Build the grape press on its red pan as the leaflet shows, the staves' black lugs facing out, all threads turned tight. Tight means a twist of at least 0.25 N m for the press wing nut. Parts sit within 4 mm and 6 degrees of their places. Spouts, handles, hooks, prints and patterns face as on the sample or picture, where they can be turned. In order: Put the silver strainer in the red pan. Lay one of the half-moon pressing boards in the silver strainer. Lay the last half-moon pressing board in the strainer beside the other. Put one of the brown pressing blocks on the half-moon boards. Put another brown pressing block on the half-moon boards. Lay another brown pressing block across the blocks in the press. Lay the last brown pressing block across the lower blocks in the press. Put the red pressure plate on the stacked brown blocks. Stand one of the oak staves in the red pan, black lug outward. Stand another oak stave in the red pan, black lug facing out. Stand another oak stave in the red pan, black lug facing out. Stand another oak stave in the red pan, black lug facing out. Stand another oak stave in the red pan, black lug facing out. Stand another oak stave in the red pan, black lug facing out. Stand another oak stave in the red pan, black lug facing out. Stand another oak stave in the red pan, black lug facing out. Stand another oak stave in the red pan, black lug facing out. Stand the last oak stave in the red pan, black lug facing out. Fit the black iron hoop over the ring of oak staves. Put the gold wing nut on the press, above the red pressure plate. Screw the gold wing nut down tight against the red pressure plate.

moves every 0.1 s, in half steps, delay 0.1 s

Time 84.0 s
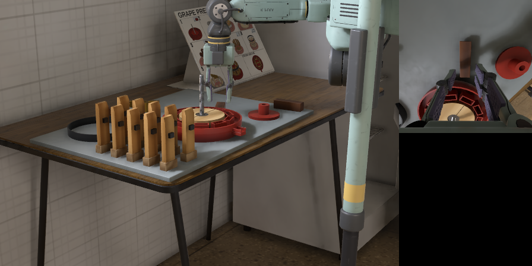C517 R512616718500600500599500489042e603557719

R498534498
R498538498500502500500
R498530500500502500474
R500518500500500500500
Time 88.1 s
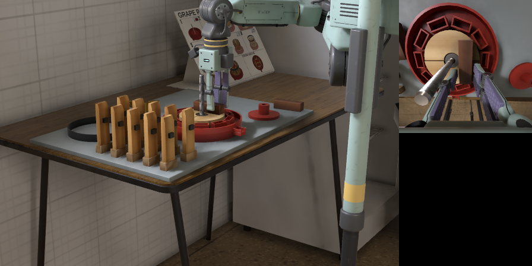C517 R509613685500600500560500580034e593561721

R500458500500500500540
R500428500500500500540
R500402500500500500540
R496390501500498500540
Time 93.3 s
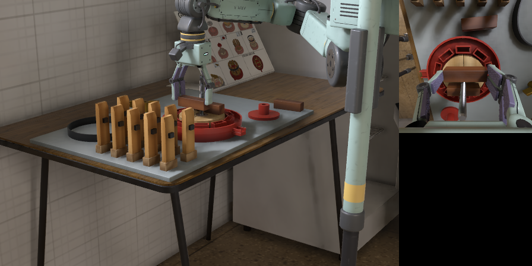C517 R495608677500600501420500560087e574561719

hold
hold
R498510500
R498522498
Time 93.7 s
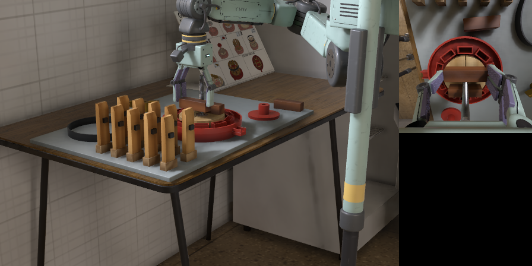C517 R495609677500600500420499560087e574561720

R500526498
R500522500
R500514500
hold
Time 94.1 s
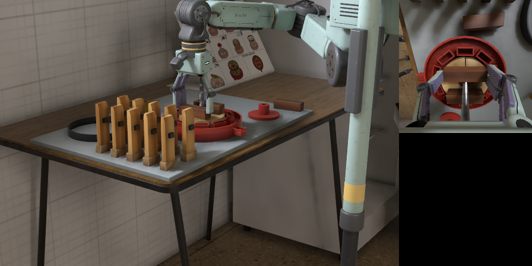C517 R495613676500600500420499560087e574564720

hold
hold
R500500500498500500511
hold
hold
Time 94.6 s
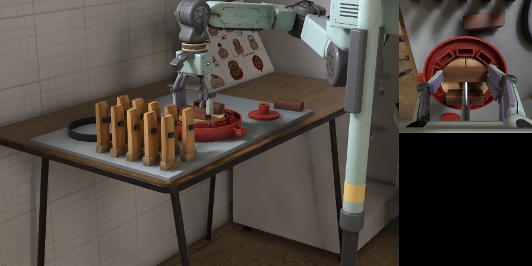C517 R495613676500600500420500560090e574564720

hold
hold
hold
R498494500
R496480497500498502500
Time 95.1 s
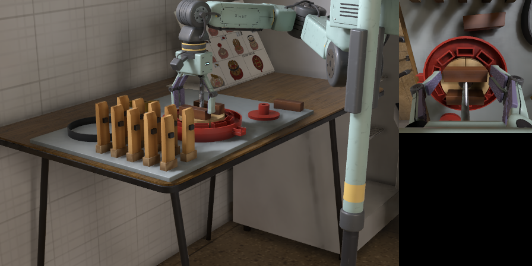C517 R495613676500600500420500560098e574564720

R480472486495498505503
R454474472488496508500
R432492458482494511500
R423514452479492513500
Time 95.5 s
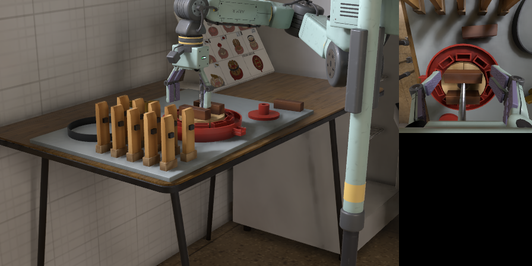C517 R488608672495600494419500558101e568564719

R427530455481492513500
R436536460484494511500e459552491
R453534469486496510500e473546493
R475528483
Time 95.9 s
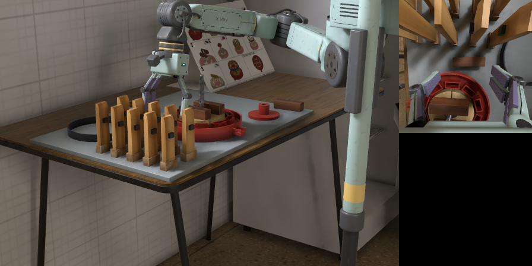C517 R474614663488597481416501554101e559574717

R489518494497500504500
hold
R500502500
hold
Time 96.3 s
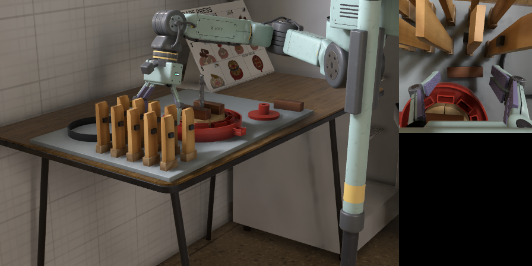C517 R472617662487597478416500554101e558575717

hold
R500518500
R502534498500498502500
R502538498
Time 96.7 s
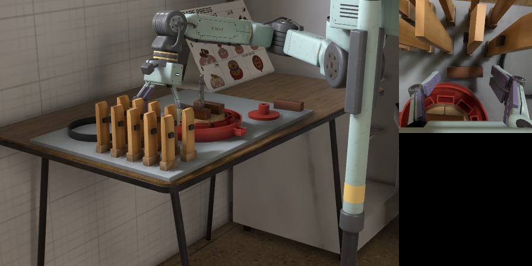C517 R472618662486597478416500554101e558576717

R500530500500500500477
R500518500
R500508500
hold
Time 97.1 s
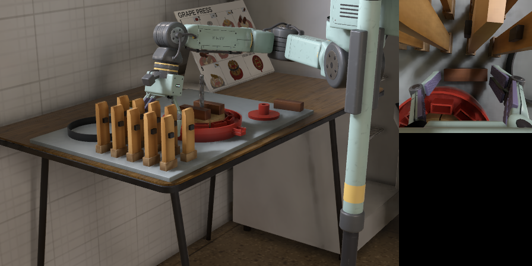C517 R472625661486597478415500553094e559579717

hold
hold
R500482502
R503460505500506500500
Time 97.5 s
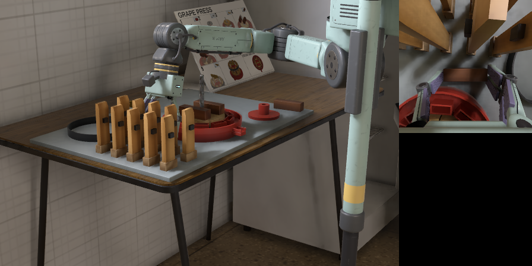C517 R472625661486597478415500553087e559579717

R512430514500524500500
R522412524500546500500
R532416538500570500500
R541438546500588500500e565454513
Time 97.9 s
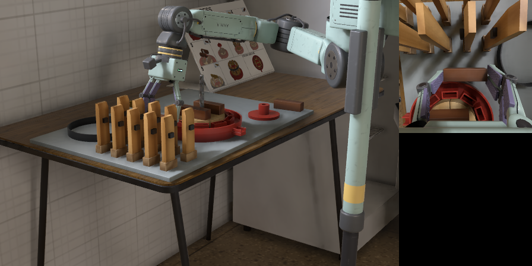C517 R474612664482597481426499567087e563572718

R544462550498594500500e565460510
R544474552498596500500e562456505
R544482550500596498500e557454502
R544486550500594498500
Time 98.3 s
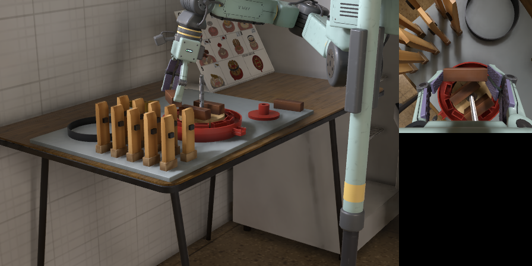C517 R483602675474596496484500599087e577562720

R542490548500590500500
R539494543500580500500
R527504531500558500500
R515510519500536498500
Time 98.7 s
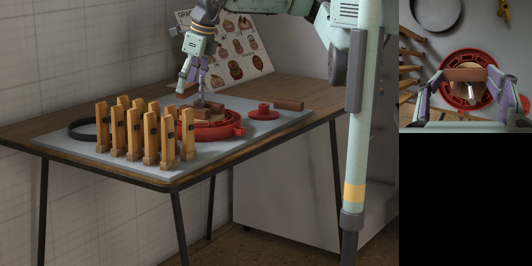C517 R493600685477596513551500586087e587552719

R507510507500516498500
hold
hold
hold
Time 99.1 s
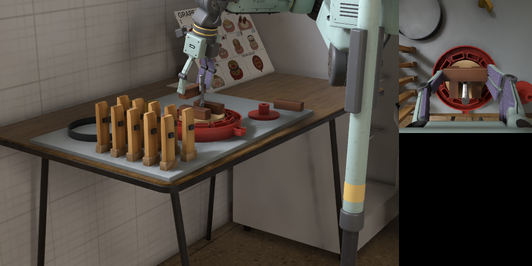C517 R494601687479597516560500580087e587551719

R500510500
R500522498
R500526498
R502524500500502502500
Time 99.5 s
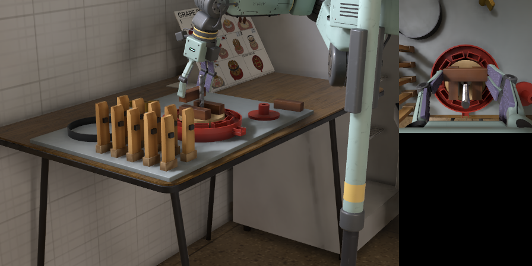C517 R494605687479597516560500580087e587553719

R500514502
R500506500
hold
hold
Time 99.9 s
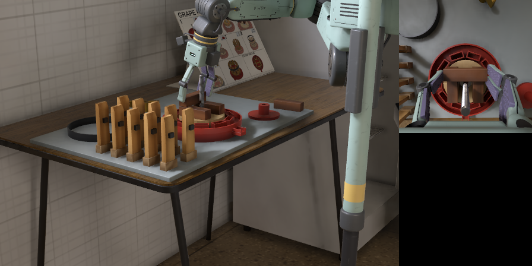C517 R494607687479596516561500580087e587554719

R500502500498498500511
hold
R500502500500500500500
hold
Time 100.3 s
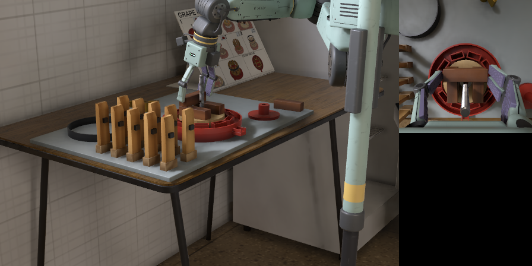C517 R494607687479597515560500580097e587554719

hold
hold
R500488500
R502468500
R511440508498506500503
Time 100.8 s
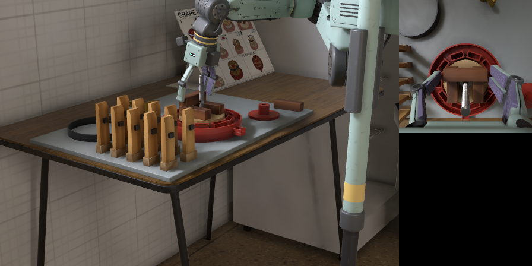C517 R494606687479597516560500580098e587553719

R523416518498516498500
R545418532497528495500e539466489
R571446549495542495500
R587484562493552495500
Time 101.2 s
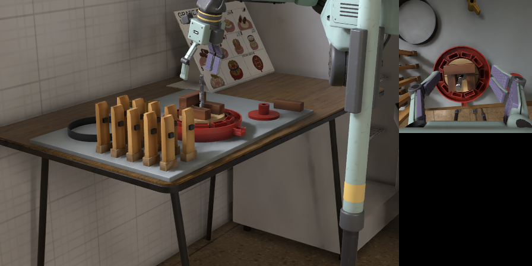C517 R502590692483597517571500570101e596546717

R592512565491554492500
R594530565491556492500
R592538565491556494500
R592540563491554496500
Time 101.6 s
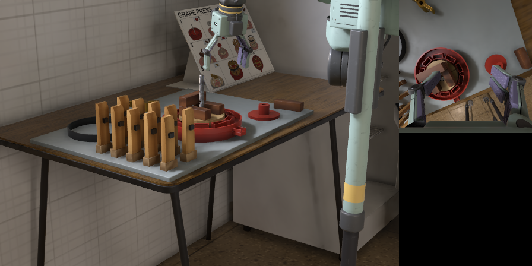C517 R519592704492598516591501541101e610547714

R589538560491552496500e583526478
R588538562492554499500e576528475
R590538565492556499500e574528470
R592540563490554498500
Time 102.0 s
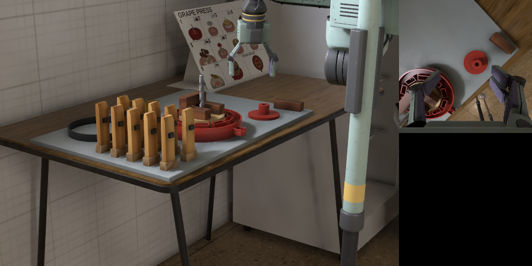C517 R540601719499600509600501497101e632554708

R589540560490552500500
R581542557491550503500
R576548554493546503500
R556546540496534501500
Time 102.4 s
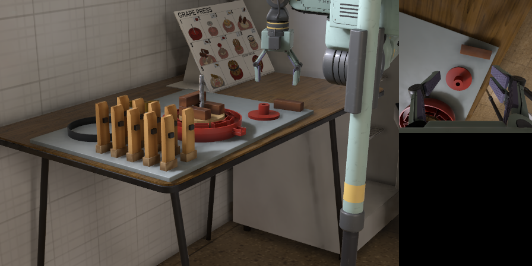C517 R559610731500600501592501460101e645560700

R534538524498520500500
R514524511500508500500
hold
R500502500
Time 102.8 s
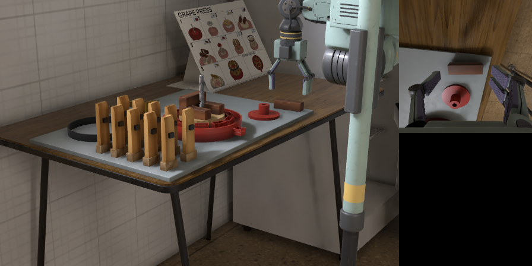C517 R565617736500600500585500448101e648563699

hold
hold
R496518497500498498500
R495536495500496498500
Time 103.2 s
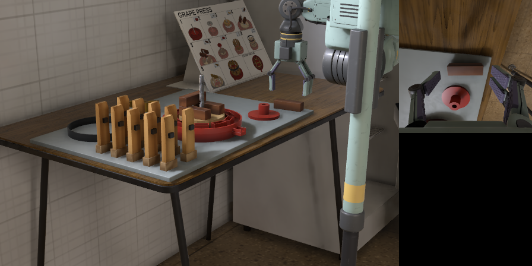C517 R565618736500600500586500448101e647563699

R497540495
R498530498500498500477
R500518500
hold
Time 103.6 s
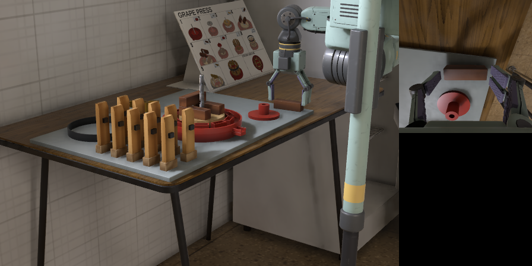C517 R565625735501600500587499450097e647566699

hold
R500500500
hold
hold
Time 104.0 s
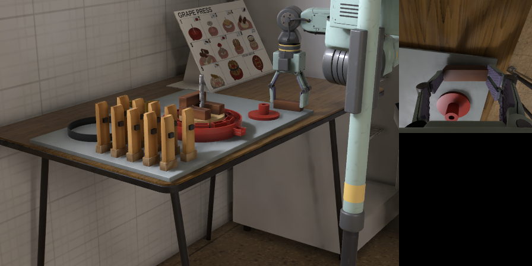C517 R565625735501600500587499450087e647566700

R495484495500496502500
R484464485500490502500e495492503
R464450463500474500500
R441448443500458498500
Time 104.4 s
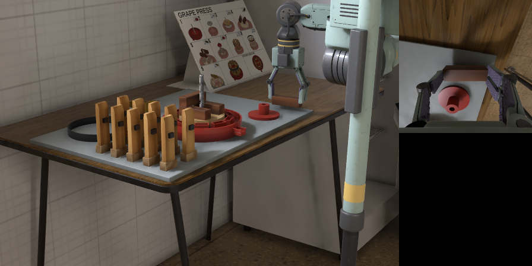C517 R561619732500600500591500458087e646564701

R427452428500448498500
R424460426500446500500
R424464426500446502500
R424466424498444502500
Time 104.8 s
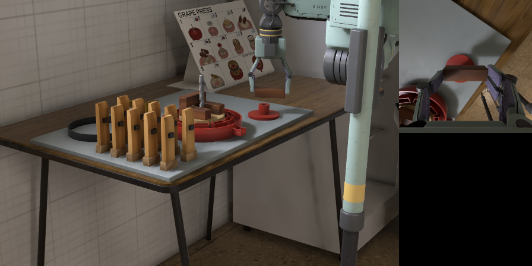C517 R545610716500600501600500496087e634558708

R424468422498444500500e422488537
R424470424498446500500e414488536
R422468425500444502500e411486531
R420468423500444502500e402484527
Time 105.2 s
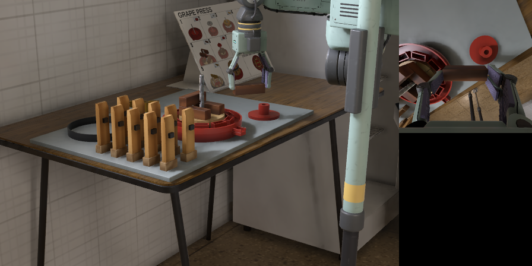C517 R531604702501600501595499531087e622556713

R421470421500444500500e394488524
R422476423498444500500e392486515
R425488428498448502500e399492509
R434502436500454502500e410502506
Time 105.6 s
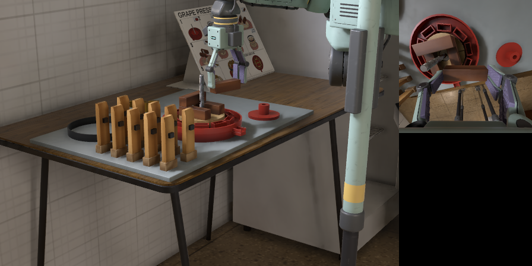C517 R514598686501600501574499567087e599553718

R457516458500468502500e438510503
R481522480500486500500
R495516495500496502500
hold
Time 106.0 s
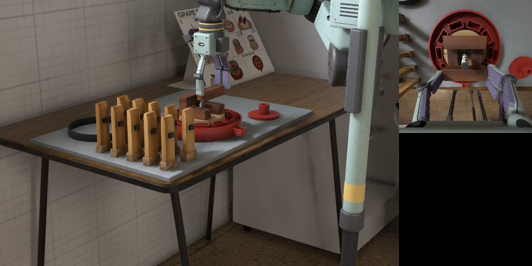C517 R506601678500600501560499580087e585553719

hold
R500500500
R500502500
R500512500500498498500
R502522500
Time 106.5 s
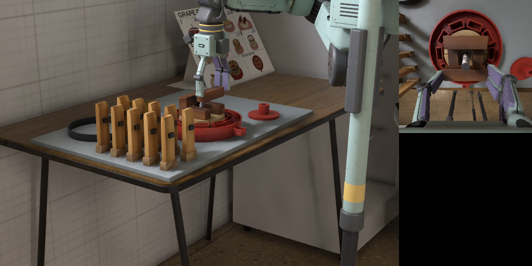C517 R506602678499600501560500580087e585554719

R500526498
R500524500
R500514500
hold
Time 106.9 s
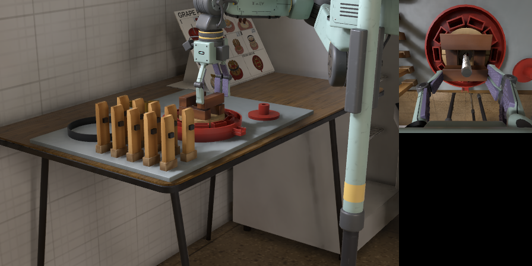C517 R506607678500600501559499581087e585556720

hold
R500502500500500500511
hold
hold
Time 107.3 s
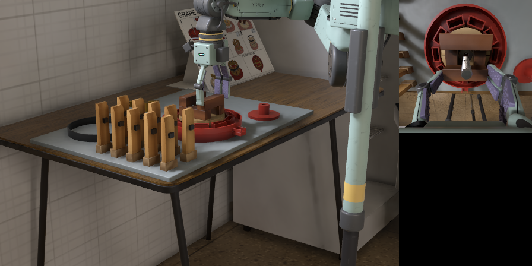C517 R506607678500600501559499581093e585556720

hold
hold
hold
R500490500
R500472500
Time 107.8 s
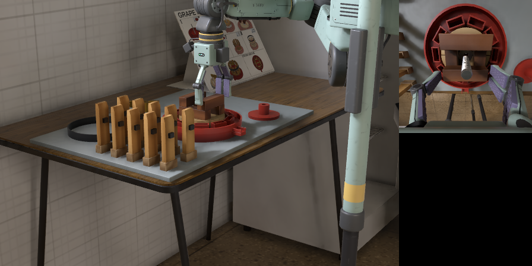C517 R506607678500600501559499581098e586556720

R504446503500498500500
R507418507500496500500
R524430525500490500460
R548476549498478500460e570492496
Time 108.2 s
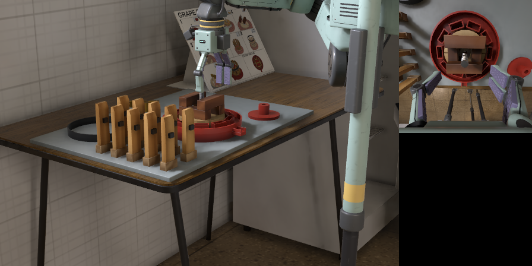C517 R508594679500600501557499582098e588550718

R565518568498470500460e598510497
R570536573500466500460e606508488
R574544574500466498461e604520486
R572542574500466498500e592534486
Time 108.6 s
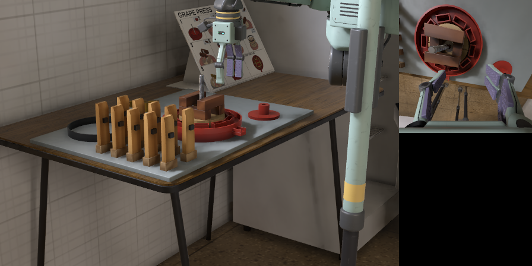C517 R519596691499600500541500591078e605552717

R570544573500466500500e589524477
R568544573500468500500e584518472
R567544569500470498500e571532476
R560544561500472498500
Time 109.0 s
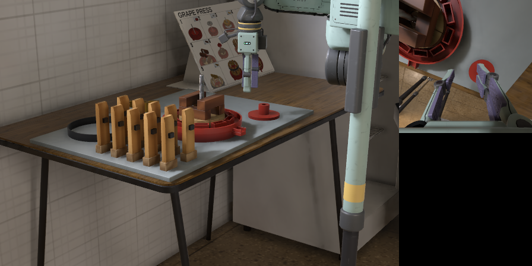C517 R536607708500600500515500599048e628559711

R547540547502478500500
R528530527502486500500
R512520514
R503510505500498498500
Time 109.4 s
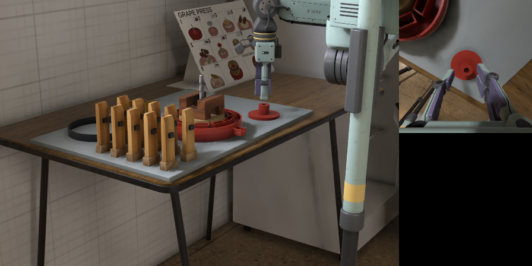C517 R545614717500600500501500600048e634565709

hold
hold
hold
R498518500
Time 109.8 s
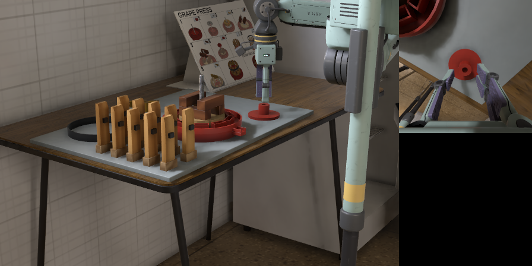C517 R545615717500600500501500600048e634565709

R498536498
R498540498
R500532498500500502474
R500518498
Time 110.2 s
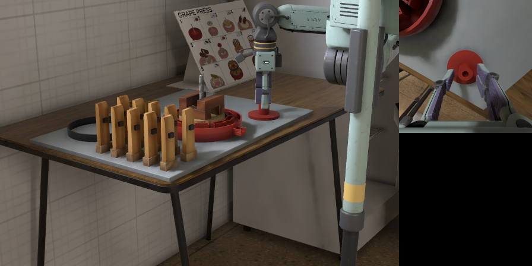C517 R545622717500600500501500600048e635569709

R500508500
hold
hold
hold
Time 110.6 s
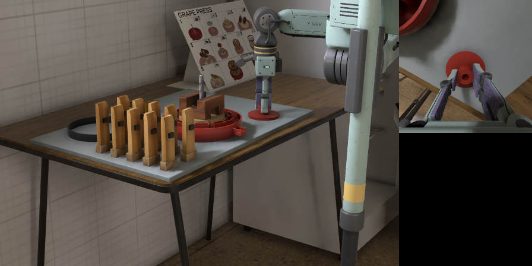C517 R545623717499600500501500600030e635570709

R498480498500498500500
R493458495
R478428484502492500490
R462408471500488500500
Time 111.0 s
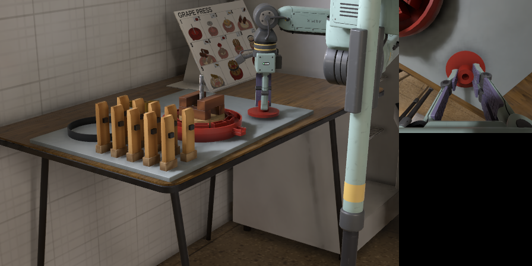C517 R544618716499600500499500600029e633565710

R446404460500482500500
R437416452500480500500e435422513
R430426447500476500500e429422510
R429432445500476500500e421440510
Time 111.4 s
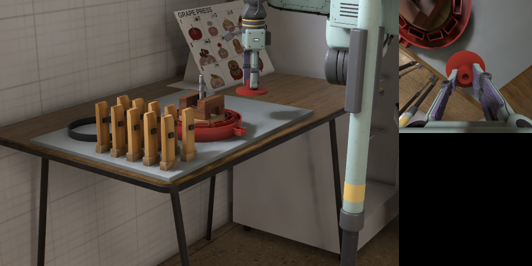C517 R532599707500600500486500599029e619550713

R425436442500474500500
R425436442500474500500
R423438442500474502500
R425444442500476502500e404484505
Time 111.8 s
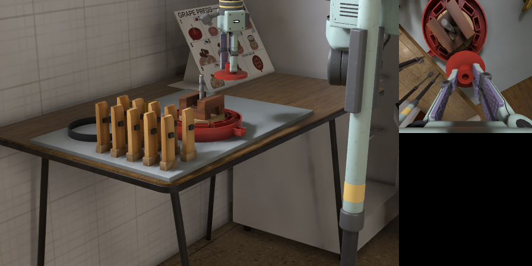C517 R516586695500600500467500594029e600541714

R425464444500476502500
R432484449500478500500
R455506466500484500500
R480518484
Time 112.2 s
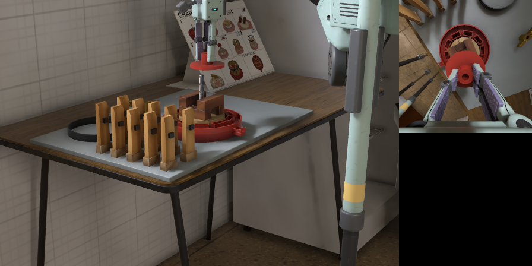C517 R501580684500600500452500587029e582540714

R496516497
hold
hold
hold
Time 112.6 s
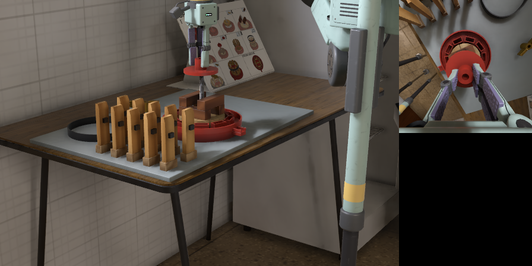C517 R500583683500600500450500587029e582541715

R502506500
R504516501
R502522500
R500522500
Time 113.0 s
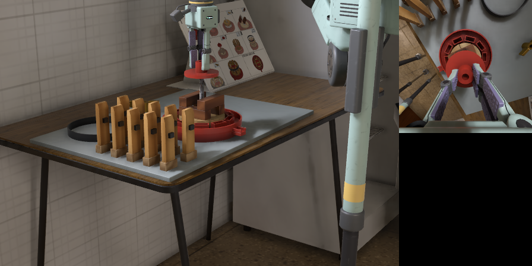C517 R500586683500600500450500587029e583543716

R500528500
R502534500
R500538500
R500540500
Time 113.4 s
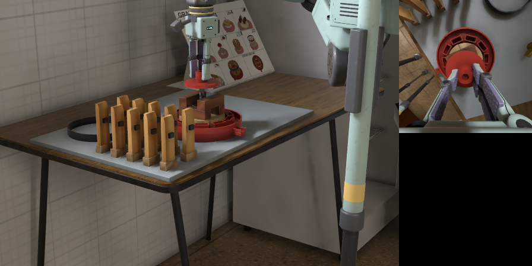C517 R500592683500600500450500587029e583545716

R500534500
R500520500
R500508500
hold
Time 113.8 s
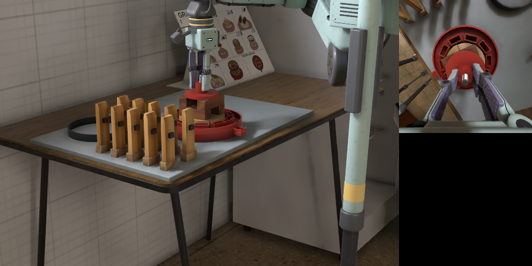C517 R500599683500600500450500587029e583548718

hold
R500502500500500500515
hold
hold
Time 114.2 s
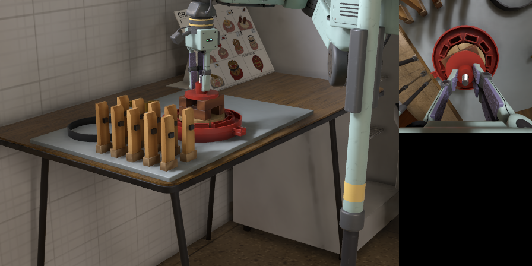C517 R500599683500600499450500587035e583549718

hold
hold
hold
R500490500
R500472500
